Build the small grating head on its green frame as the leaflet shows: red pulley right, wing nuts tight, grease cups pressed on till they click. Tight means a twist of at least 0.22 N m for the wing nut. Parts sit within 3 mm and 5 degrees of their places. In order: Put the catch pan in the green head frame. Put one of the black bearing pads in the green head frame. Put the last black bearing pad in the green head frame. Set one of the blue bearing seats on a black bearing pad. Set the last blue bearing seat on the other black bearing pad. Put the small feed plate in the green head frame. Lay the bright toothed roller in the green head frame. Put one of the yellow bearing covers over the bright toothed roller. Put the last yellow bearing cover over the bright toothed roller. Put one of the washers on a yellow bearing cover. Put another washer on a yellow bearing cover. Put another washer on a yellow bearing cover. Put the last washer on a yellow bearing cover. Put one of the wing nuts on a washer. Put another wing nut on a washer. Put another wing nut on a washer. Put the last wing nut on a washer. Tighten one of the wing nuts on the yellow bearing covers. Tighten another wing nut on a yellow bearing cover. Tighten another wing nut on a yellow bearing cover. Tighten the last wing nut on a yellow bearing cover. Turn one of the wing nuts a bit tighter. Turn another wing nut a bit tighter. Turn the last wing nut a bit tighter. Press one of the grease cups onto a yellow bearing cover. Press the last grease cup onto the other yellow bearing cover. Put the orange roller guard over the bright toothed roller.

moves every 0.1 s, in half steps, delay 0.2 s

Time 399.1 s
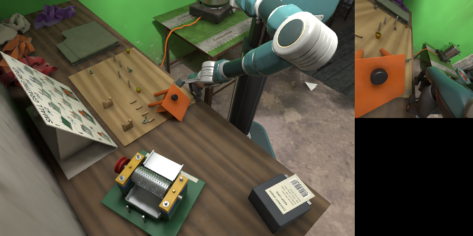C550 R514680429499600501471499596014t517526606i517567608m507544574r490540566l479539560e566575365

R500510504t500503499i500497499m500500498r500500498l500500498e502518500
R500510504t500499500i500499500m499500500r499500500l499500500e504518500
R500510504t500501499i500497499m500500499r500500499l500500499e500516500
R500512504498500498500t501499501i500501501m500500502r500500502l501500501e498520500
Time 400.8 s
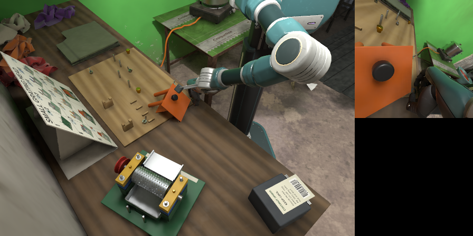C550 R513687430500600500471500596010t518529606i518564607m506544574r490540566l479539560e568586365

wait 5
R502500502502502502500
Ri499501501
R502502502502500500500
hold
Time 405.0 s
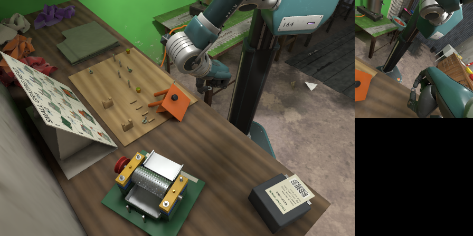C550 R522630383502600501583498556004t518533606i518559608m506545563r490542556l478542551e555524388

R469506371498568500500e461552461
R461514371496568500500
R449526375496566500500
R441540381496562500500
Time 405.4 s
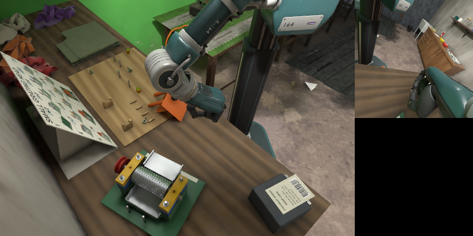C550 R517630355502600501600498509004t518533606i518559608m506545563r490542556l478542551e548532381

R439566400496558500500e455594457
R444588421496552502500e471612453
R461596453498540502500e481602464
R481588480496528502500e493584474
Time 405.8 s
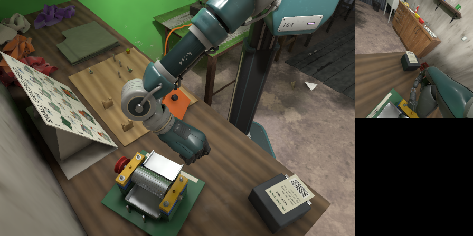C550 R504641332502600500594498465004t518533606i518559608m506545563r490542556l478542551e538547374

R496556496496516502500e500558482
R502522500
hold
R502500502498500500500
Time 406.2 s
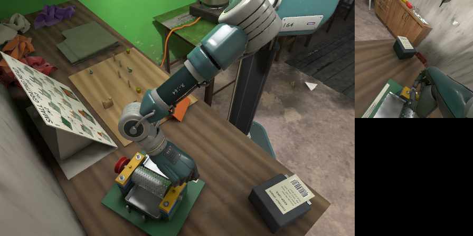C550 R500656327502600499586498450004t518533606i518559608m506545563r490542556l478542551e536564368

hold
R502506502498500500500
R502512500
R500512500498500500500
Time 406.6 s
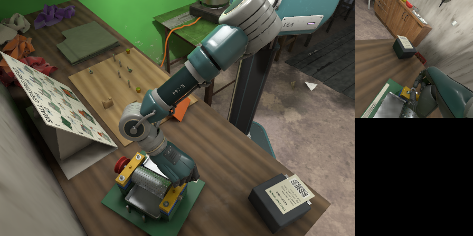C550 R500656327502600498586497449004t518533606i518559608m506545563r490542556l478542551e537564368

R500510502
R502508502
R504506502
R504504502
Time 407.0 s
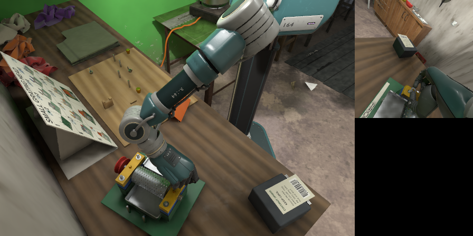C550 R500659327502600497586497449004t518533606i518559608m506545563r490542556l478542551e536566367

R502502502
hold
R502500502
hold
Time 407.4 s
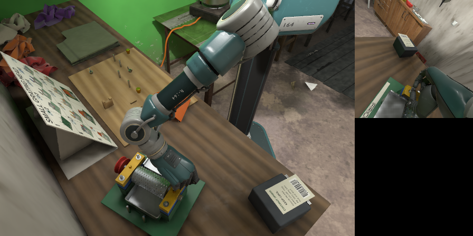C550 R500660327502600497586497449004t518533606i518559608m506545563r490542556l478542551e536567367

hold
hold
hold
hold
R500496504
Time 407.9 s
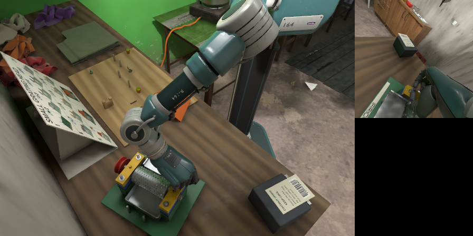C550 R500660327502600497586497449004t518533606i518559608m506545563r490542556l478542551e535567367

hold
hold
hold
R502500502
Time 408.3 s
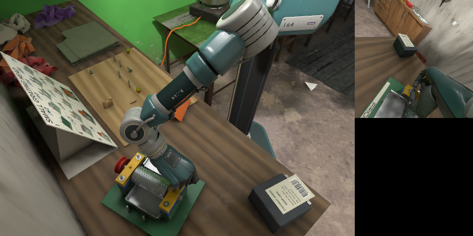C550 R500660327502600497586497449004t518533606i518559608m506545563r490542556l478542551e535567367

R502504502e502514498
R502508502e504526494
R502510502e504522496
R502510502e502522496
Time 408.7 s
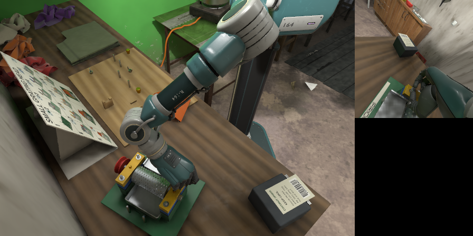C550 R500661327502600497586497449004t518533606i518559608m506545563r490542556l478542551e536568367

R502508502
R502506502
R502504502
R502502502
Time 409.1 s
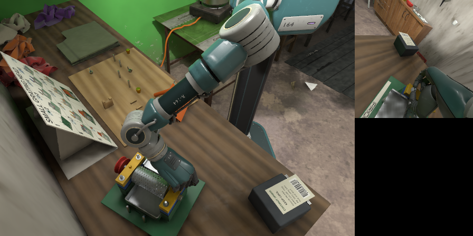C550 R500663327502600497586497450004t518533606i518559608m506545563r490542556l478542551e537571366

R502502502
R502502502
R502498502
Rt499503498i501494497r499501500
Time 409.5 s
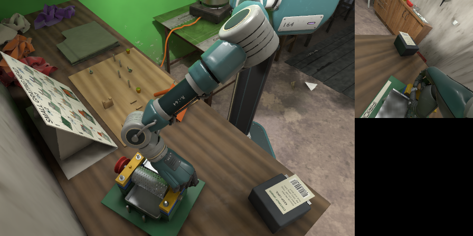C550 R500664327502600497586497449004t518533606i518559608m506545563r490542556l478542551e537572366

hold
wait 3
Ri501495497
Rt499502499i500498499
Rt500499500i500501500
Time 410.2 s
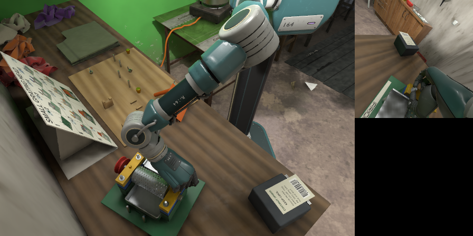C550 R500664327502600497586497449004t518533606i518559608m506545563r490543556l478542551e537572366

hold
Rt500498500i500502500
Rt500495501i499506500m500499503r500499502l500499502
Rt500497500i499505500m500500506r501497504
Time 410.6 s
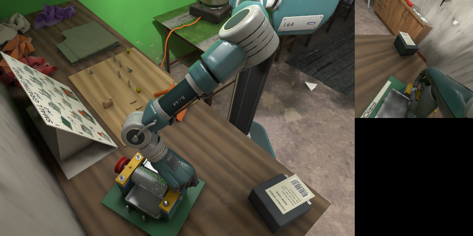C550 R500664327502600497586497449005t518533606i518560608m506545563r490543556l478542551e537572366

Rt500498500m500500506r500498506l501498505
Rm500500506r500499505
R502494502m500499505r500500504l500500503
R502486504r500500503l500500502
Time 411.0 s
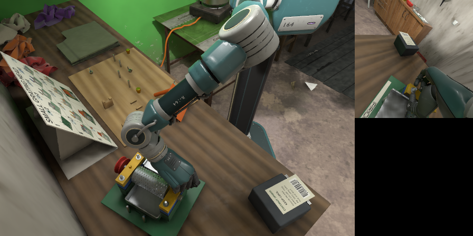C550 R500664327502600497586497449011t518529606i518565608m506544569r490540561l478541554e537572366

R502472504m500500502
R502460502m500500501r500500502l500500502
R502466502m500500501
R502484502l500500501
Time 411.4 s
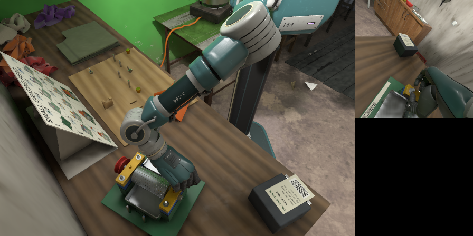C550 R500660327502600497586497449010t518529606i517565608m506543573r490540564l478540557e538570366

Rr500500501
Rl501499501
hold
Rt500498502i500502503m500500502
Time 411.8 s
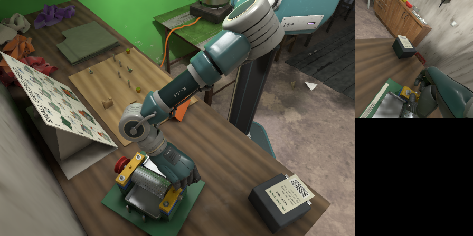C550 R500657327502600497586497449010t518529606i517565608m506543574r490540566l478540558e538567366

Rt500491511i499512512m499500514
Rt501478518i501526518m498515537
Rt501466515i504535513m499547548
Rt500468507i506525505m501560536
Rt497480500i506511500m502544515
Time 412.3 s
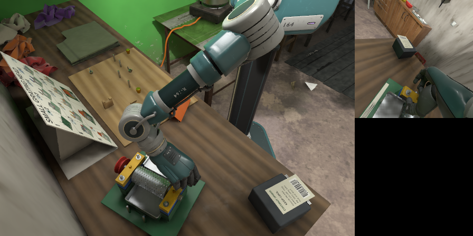C550 R500657327502600497586497449036t518515621i517584624m505548600r490540566l479540559e538567366

Rt497491498i503505499m501525501
hold
hold
R501476524t499502501i500497501m500498500
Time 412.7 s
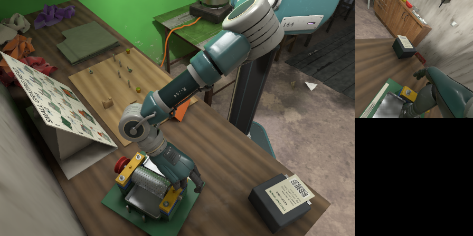C550 R500657327502600497586497449096t516489623i523604625m506603626r490540566l479540559e538567366

R499454552500498500500t499507502i500492501m500491500
R498454586500496502500t500511501i500489500m500488500
R497470614t500513501m500488500
R495482628502496500500t500510500m500488500
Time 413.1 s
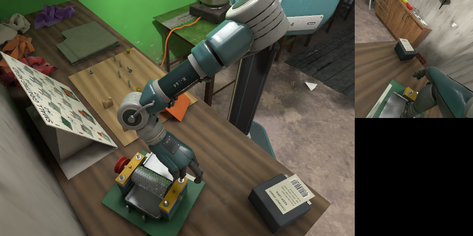C550 R499651334502600497587497450093t515492624i523598627m506600625r490540566l479540559e540563367

R493488630502494500500t500509499i501495499m500488500
R493494630502494500500t500510500i501489500m500488500
R495496632502494500500t500511500i500487500m500488500
R495498634502494500500t500511500i500488500m500488500
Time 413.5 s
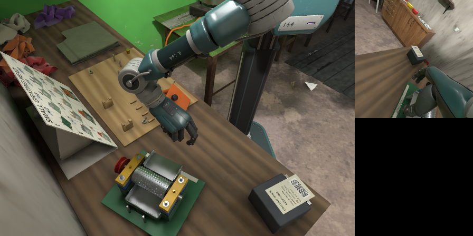C550 R498647361501600497588498453067t515506625i524590625m506585625r490540566l479540559e540555370

R493500632502494500500t500510500i500488500m500489500
R493504632502492500500t500509500i500489500m500495500
R493506632504492502500t500508500i500495500m500496500e438510516
R495506632504494502500t500503500i500497500e430516520
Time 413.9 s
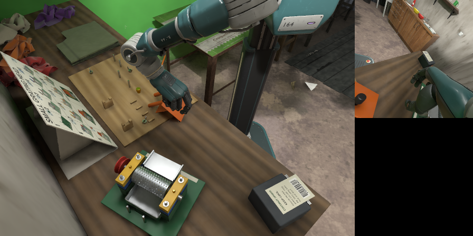C550 R496647389501600497590498457039t515518625i524574625m506571626r490540566l479540559e534554371

R495508632502494500500t500500499m500499500
R493514632502494500500t500504499i500496500m500497499r500500499
R491522632502494502500t500502500i500499500m501500500r500500499
R493530630504494502500t500503500i500499500m500498500
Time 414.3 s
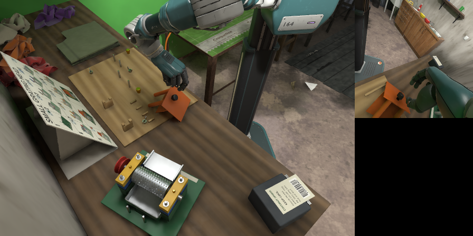C550 R495649416500600498592499461032t515523624i524569625m506569625r490540566l479540559e519556376

R495542624504494502500t500500501i500501500m500501500r500500501
R495564608502494500500r500500501
R496582588502496500500
R497584554502496502500
